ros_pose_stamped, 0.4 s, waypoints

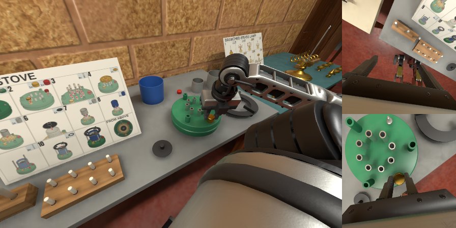R 244 -429 88, 19 -19 -96, -70 -72 0, 29. L 393 209 275, 0 0 -100, 0 -100 0, 110. Base. Head -46 41. Camera 98 -59 419, 52 -54 -66, -72 -70 0
right_pose: {position: {x: 0.2444, y: -0.4293, z: 0.0884}, orientation: {x: 0.919, y: -0.372, z: 0.124, w: 0.052}}
right_gripper: {position: 0.0293}
left_pose: {position: {x: 0.3928, y: 0.2095, z: 0.2745}, orientation: {x: 1.000, y: 0.000, z: 0.000, w: 0.001}}
left_gripper: {position: 0.1100}
base: {forward: 0.0000, left: 0.0000, turn_left: 0.000}
head: {pan: -0.800, tilt: 0.719}

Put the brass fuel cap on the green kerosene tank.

right_pose: {position: {x: 0.2440, y: -0.4278, z: 0.0804}, orientation: {x: 0.780, y: -0.614, z: 0.099, w: 0.077}}
right_gripper: {position: 0.0194}
left_pose: {position: {x: 0.3934, y: 0.2087, z: 0.2741}, orientation: {x: 1.000, y: 0.000, z: -0.001, w: 0.000}}
base: {forward: -0.0001, left: 0.0001, turn_left: 0.000}
head: {pan: -0.799, tilt: 0.719}
